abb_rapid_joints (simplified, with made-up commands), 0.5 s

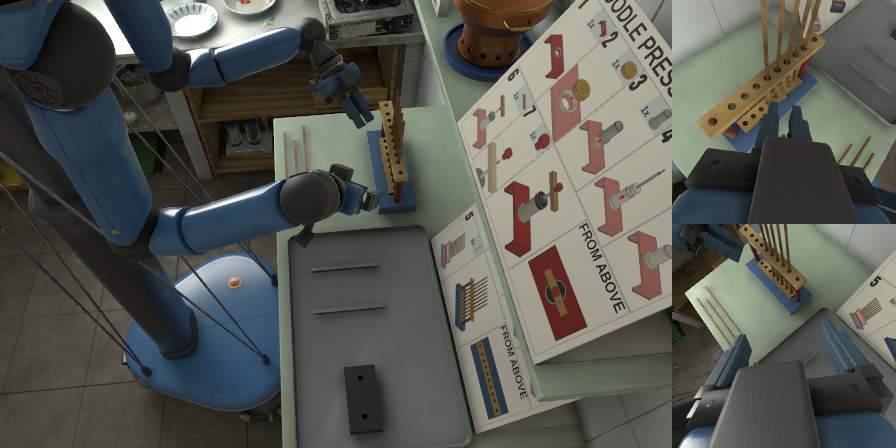R joints 18 -12 131 41 -96 -55, 425 -171 237, 46 54 -70, 77 -64 1, 94. L joints 4 -1 100 47 -76 -69, 518 85 148, 39 -69 -61, -88 -47 -4, 17. Torso joints 831. Base. Camera 278 -732 978, 11 55 -83, 97 -23 -2
T_ROB_R: MoveAbsJ [17.5,-12.4,131.3,41.2,-95.7,-54.8], v10, fine, tool0;
T_ROB_R: g_MoveTo 93.8;
T_ROB_L: MoveAbsJ [3.6,-1.0,100.1,47.1,-75.5,-68.9], v10, fine, tool0;
T_ROB_L: g_MoveTo 16.7;
Set_torso [830.9];
Set_base [0.0,0.0,0.0];

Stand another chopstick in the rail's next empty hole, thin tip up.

T_ROB_L: MoveAbsJ [-0.9,1.7,104.2,30.5,-92.4,-66.0], v150, fine, tool0;
Set_base [0.0,-0.1,0.0];
